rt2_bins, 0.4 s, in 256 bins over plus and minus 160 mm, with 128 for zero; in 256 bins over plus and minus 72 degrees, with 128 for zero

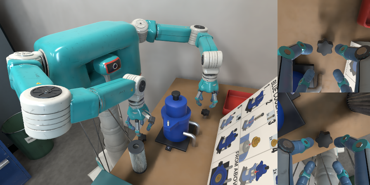R 322 -33 96, 0 0 -100, -81 -59 0, 48, tips 0 -30 123, 31 0 123, 0 31 123, -31 0 123. L 448 284 99, 0 0 -100, 42 91 0, 51, tips 0 33 123, 32 0 123, 0 -32 123, -32 0 123. Base. Camera 713 -342 596, -64 54 -54, 69 71 -12

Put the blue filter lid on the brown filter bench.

0 134 137 200 128 128 134 158 128 128 128 128 128 128 128 128 128 128 128 128 114 126 189 128 128 128 151 128 128 128 128 128 128 128 128 128 128 128 128 128 128 128
